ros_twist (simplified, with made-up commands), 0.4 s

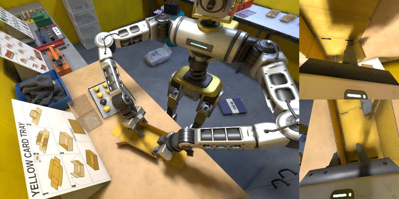R 438 -61 18, -8 50 -86, 99 15 0, 44. L 489 47 26, 23 -47 -85, 97 15 18, 0. Base. Camera 669 180 689, -47 -40 -79, -60 80 -4

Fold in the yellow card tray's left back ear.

right_twist: {linear: {x: 0.000, y: 0.000, z: 0.000}, angular: {x: 0.00, y: 0.00, z: 0.00}}
right_gripper: {position: 0.044}
left_twist: {linear: {x: -0.035, y: 0.090, z: -0.003}, angular: {x: -0.06, y: 0.42, z: 0.09}}
left_gripper: {position: 0.000}
cmd_vel: {linear: {x: 0.000, y: 0.000}, angular: {z: 0.000}}
